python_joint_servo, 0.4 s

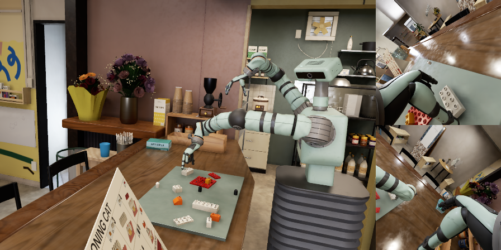R joints 131 65 -81 108 -114 105 -141, 420 -105 420, 0 0 -100, 100 0 0, 81, tips 13 -10 103, 18 89 104, 3 90 105. L joints 98 18 -108 51 119 -106 160, 597 114 57, 0 0 -100, -29 -96 0, 57, tips 13 8 104, 13 -87 105, 5 -37 62. Torso joints 312. Base. Camera 216 1400 526, 29 -94 -19, -95 -31 6
right.servo_j([2.295, 1.133, -1.412, 1.881, -1.994, 1.838, -2.466])
right.gripper.move(0.081)
right.move_thumb(0.013, -0.010, 0.103)
right.move_index(0.018, 0.089, 0.104)
right.move_middle(0.003, 0.090, 0.105)
left.servo_j([1.707, 0.306, -1.877, 0.889, 2.069, -1.850, 2.797])
left.gripper.move(0.057)
left.move_thumb(0.013, 0.008, 0.104)
left.move_index(0.013, -0.087, 0.105)
left.move_middle(0.005, -0.037, 0.062)
torso.move(0.312)
base.move(0.000, 0.000, 0.000)

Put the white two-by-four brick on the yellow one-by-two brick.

left.servo_j([1.668, 0.280, -1.882, 0.853, 2.034, -1.818, 2.786])
